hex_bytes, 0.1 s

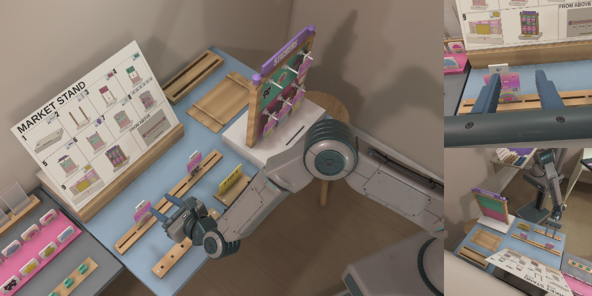R -155 1078 555, -71 35 61, 65 0 76, 44. Base. Camera 1218, 0 83 57, 100 -1 0

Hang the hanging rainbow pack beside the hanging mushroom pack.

80079B8A3800800800988800800800
